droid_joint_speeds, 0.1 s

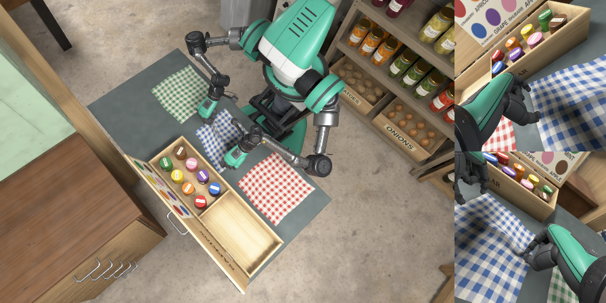R joints 83 50 -57 131 53 -90 70, 503 -93 35, -1 15 -99, 100 3 0, 0, tips 15 35 123, 17 49 124, 6 45 63, -10 43 56, -22 42 51. L joints 77 40 -49 116 48 -95 56, 565 107 32, -4 -9 -100, -100 1 4, 34, tips 15 -13 124, 15 -82 125, 6 -43 75, -10 -40 66, -21 -39 59. Torso joints 112. Base. Camera 922 387 1264, -29 -24 -93, -73 68 5

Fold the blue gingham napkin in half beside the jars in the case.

[0.00, 0.00, 0.00, 0.00, 0.00, 0.00, 0.00, 1.00, 0.000, 0.000, 0.000, 0.000, 0.000, 0.000, 0.000, 0.000, 0.000, 0.000, 0.000, 0.000, 0.000, 0.000, 0.000, -0.19, 0.17, 0.09, 0.43, -0.02, 0.03, 0.20, 0.65, 0.000, 0.000, 0.000, 0.000, 0.000, 0.000, 0.000, 0.000, 0.000, 0.000, 0.000, 0.000, 0.000, 0.000, 0.000, 0.000, 0.000, 0.000, 0.00]
